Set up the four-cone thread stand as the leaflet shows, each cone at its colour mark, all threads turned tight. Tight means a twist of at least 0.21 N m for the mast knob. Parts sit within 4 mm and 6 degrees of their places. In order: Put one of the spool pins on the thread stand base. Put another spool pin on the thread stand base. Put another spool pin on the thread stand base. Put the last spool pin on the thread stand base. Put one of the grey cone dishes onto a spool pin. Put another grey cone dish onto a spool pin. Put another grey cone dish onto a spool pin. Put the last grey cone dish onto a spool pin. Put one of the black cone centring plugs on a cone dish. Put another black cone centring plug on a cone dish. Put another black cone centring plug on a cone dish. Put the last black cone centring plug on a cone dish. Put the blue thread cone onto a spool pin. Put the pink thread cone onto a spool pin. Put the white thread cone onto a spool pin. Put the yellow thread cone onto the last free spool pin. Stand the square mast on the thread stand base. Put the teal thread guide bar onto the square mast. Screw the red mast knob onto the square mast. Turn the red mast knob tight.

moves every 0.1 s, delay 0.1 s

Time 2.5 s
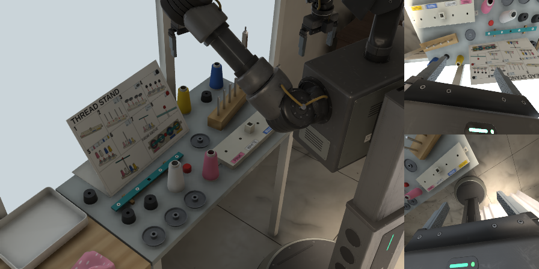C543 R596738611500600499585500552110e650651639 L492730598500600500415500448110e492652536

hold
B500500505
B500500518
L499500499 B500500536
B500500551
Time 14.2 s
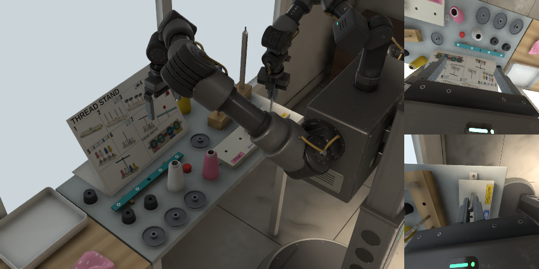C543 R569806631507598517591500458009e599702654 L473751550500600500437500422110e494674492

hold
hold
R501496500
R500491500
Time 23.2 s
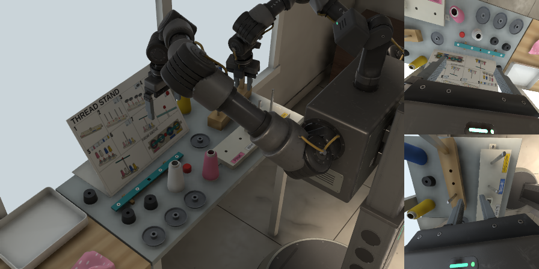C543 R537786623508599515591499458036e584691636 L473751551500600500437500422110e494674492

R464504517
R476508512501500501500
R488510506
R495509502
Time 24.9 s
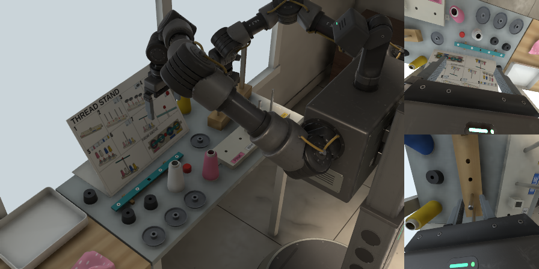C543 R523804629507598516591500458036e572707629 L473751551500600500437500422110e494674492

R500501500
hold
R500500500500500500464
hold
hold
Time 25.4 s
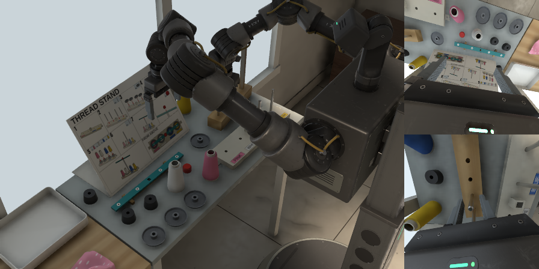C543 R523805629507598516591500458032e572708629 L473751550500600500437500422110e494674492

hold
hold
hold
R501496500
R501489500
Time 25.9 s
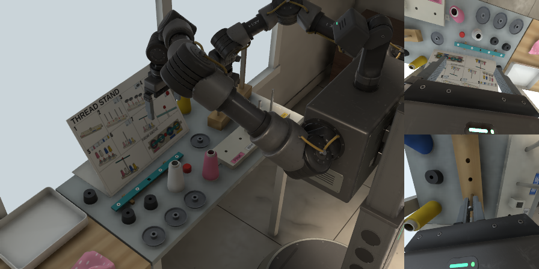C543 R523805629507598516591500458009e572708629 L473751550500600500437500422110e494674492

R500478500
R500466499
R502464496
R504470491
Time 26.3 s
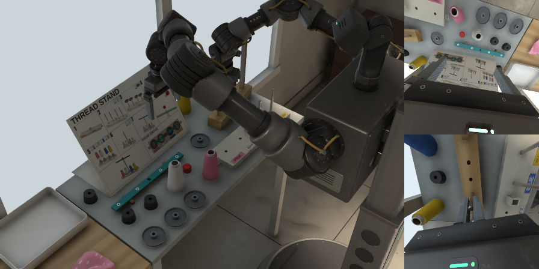C543 R523797629507599516591500458009e574703629 L473751551500600500437500422110e494674492

R508484480
R512496468
R517505457
R520508450e495498491
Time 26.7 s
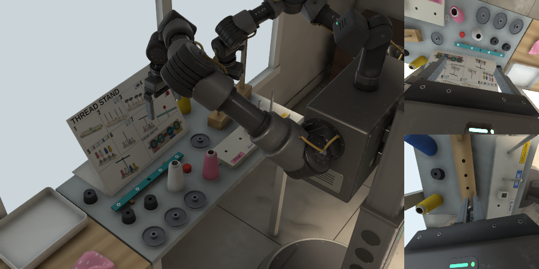C543 R526790622507598516591500458009e575697628 L473751551500600500437500422110e494674492

R521509447e493494484
R520509448e492492479
R517509457e492497482
R512511470e492504488
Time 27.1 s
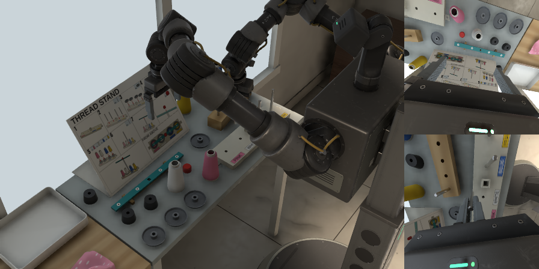C543 R533793604507598516591500458009e573695622 L473751551500600500437500422110e494674492

R507512482
R503511493
R501507498
hold
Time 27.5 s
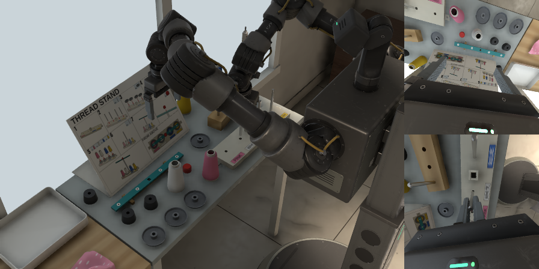C543 R537797593507598516591500458009e570697619 L473751551500600500437500422110e494674492

hold
hold
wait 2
R500504500
R500507499
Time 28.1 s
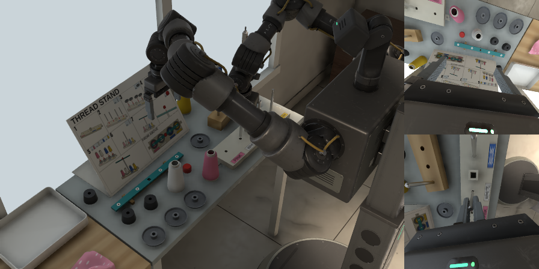C543 R537798593507598516591500458009e570698619 L473751550500600500437500422110e494674492

R501510499
R500510500
R500511500
R500511500
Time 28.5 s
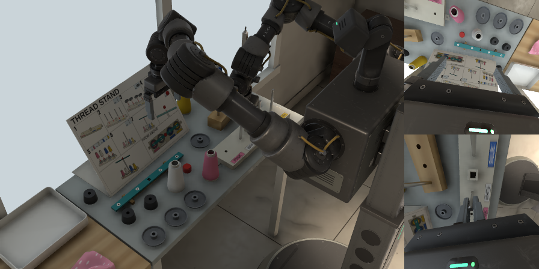C543 R537802593507598516591500458009e569700619 L473751550500600500437500422110e494674492

R500509500
R500507500
R500504500
hold
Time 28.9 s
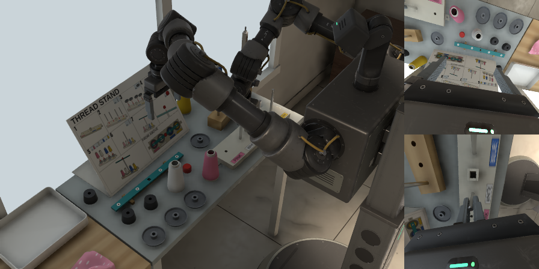C543 R537805593508598516591500458009e568703619 L473751550500600500437500422110e494674492

hold
hold
R500503500500500500527
hold
hold
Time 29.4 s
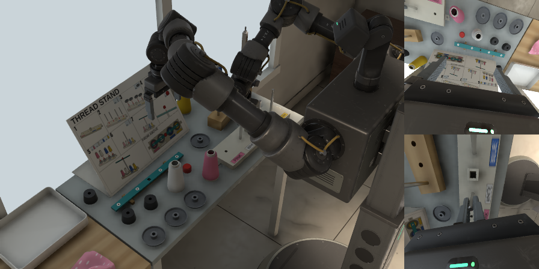C543 R537805593507598516591500458013e568703619 L473751550500600500437500422110e494674492

hold
hold
hold
R500496500
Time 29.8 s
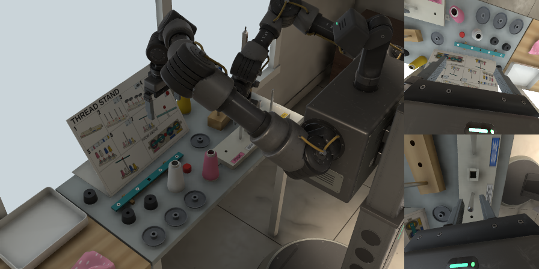C543 R537806593507598516591500458036e568704619 L473751550500600500437500422110e494674492

R500489500
R499478502499500500500
R498465504
R493460510498500501500
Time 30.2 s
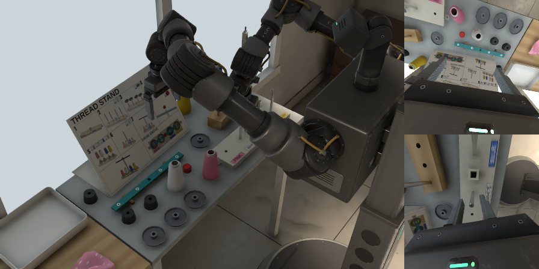C543 R537800593507599515591500458036e569701619 L473751550500600500437500422110e494674492

R487463518497500502500
R479473528495500502500
R472484537494500503500
R468493542493500503500
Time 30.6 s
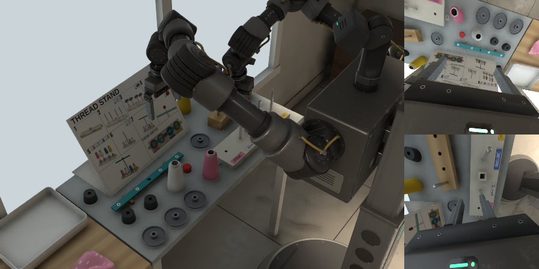C543 R530787601505599510591500458036e575692623 L473751550500600500437500422110e494674492

R468498542493500503500
R473502535494500503500
R481506524496500503500
R490509513
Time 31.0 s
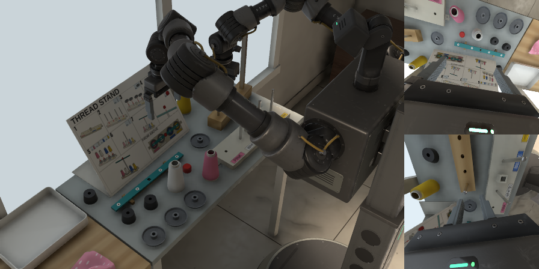C543 R519787617501600501591500458036e576695628 L473751551500600500437500422110e494674492

R496509506499500501500
R499506502
hold
R500501500
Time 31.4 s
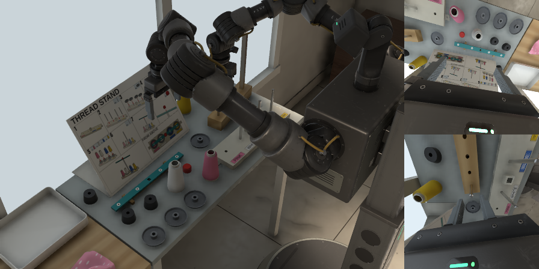C543 R517790619500600500591500458036e576698630 L473751550500600500437500422110e494674492

hold
hold
R500505500
R500512500
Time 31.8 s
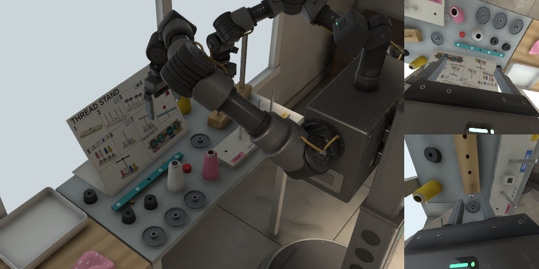C543 R517790619500600500591500458036e576699630 L473751550500600500437500422110e494674492

R500522500
R500528499
R500528500
R500523500
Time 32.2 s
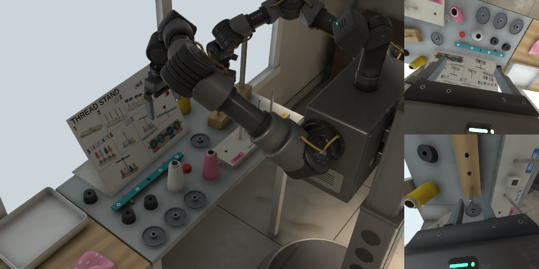C543 R517799619500600500591500458036e574704630 L473751550500600500437500422110e494674492

R500515500
R501509500
hold
R500501500
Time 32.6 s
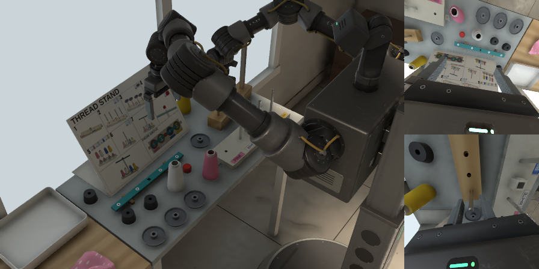C543 R517804619500600500591500458036e573708631 L473751550500600500437500422110e494674492

hold
R500500500500500500464
hold
hold
hold
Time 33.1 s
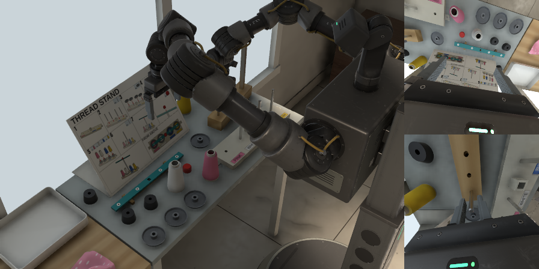C543 R517805619500600500591500458019e573709631 L473751550500600500437500422110e494674492

hold
hold
R500496500
R500491500
R500480500
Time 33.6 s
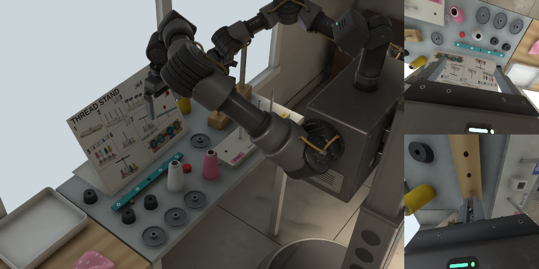C543 R517804619500600500591500458009e573708631 L473751550500600500437500422110e494674492

R501469500
R501465497
R501470493
R502481484e501483491
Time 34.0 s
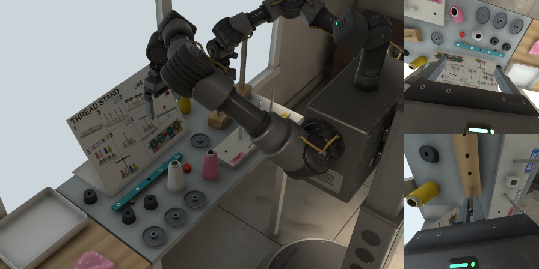C543 R517794619499600500591500458009e575701630 L473751551500600500437500422110e494674492

R504492474
R506501462
R507505453
R507507447
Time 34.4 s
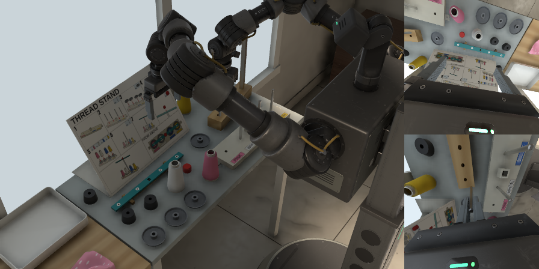C543 R519790609500600500591500458009e575697627 L473751551500600500437500422110e494673492

R507508445
R508508447
R507507451
R506508461
